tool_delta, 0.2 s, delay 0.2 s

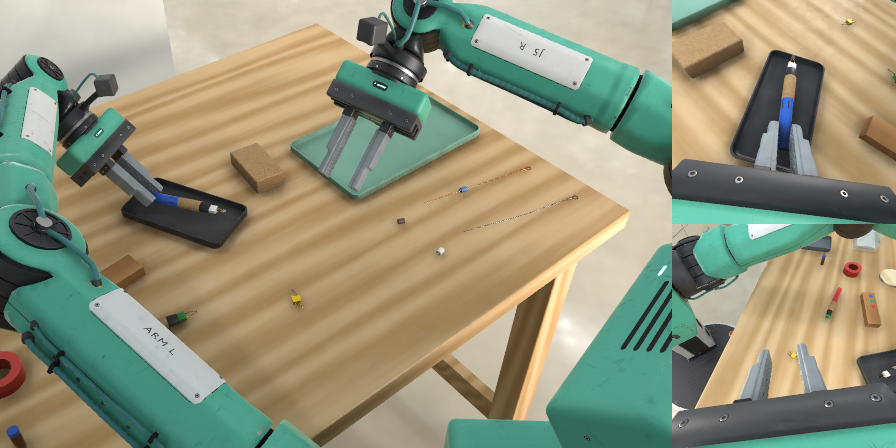R 8 527 659, -45 64 -62, -86 -14 49, 30. L -271 672 796, 68 70 -21, -30 0 -96, 13. Camera 706, 0 68 73, 100 0 0

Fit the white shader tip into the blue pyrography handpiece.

L490498509500500500487
